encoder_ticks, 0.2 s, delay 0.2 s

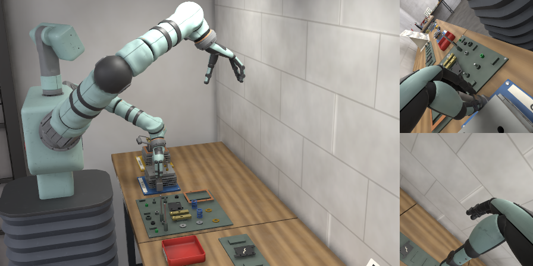R joints 130 79 -96 89 -106 95 -172, 483 -283 1465, 0 0 -100, 100 0 0, 81, tips 13 -10 103, 18 89 104, 3 90 105. L joints 37 73 -63 98 131 -59 -64, 362 289 959, 0 0 -100, 2 100 0, 11, tips 15 -27 104, 21 -50 106, 5 -51 105. Torso joints 405. Base. Camera 85 -1639 1756, 22 93 -30, 97 -24 -3
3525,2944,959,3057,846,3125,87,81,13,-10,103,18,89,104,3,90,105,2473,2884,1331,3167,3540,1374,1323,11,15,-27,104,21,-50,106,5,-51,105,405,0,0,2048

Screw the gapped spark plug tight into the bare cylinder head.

3526,2945,960,3059,845,3126,88,81,13,-10,103,18,89,104,3,90,105,2587,2749,1292,3015,3665,923,1086,0,12,-34,102,20,-45,104,5,-46,103,405,0,0,2048
